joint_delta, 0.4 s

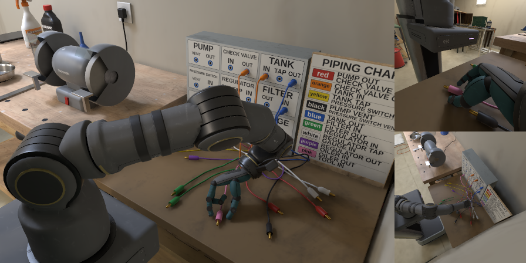R joints 48 73 40 73 -27 102 -104, 341 -134 13, -61 -23 -76, -42 91 6, 17, tips 13 19 105, 13 60 106, 6 37 62. Torso joints 543. Base. Camera -118 -407 550, 69 51 -51, 59 -81 -1

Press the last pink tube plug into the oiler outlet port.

R501505497500497495497500t498500500i500500500m500500500 B500500500
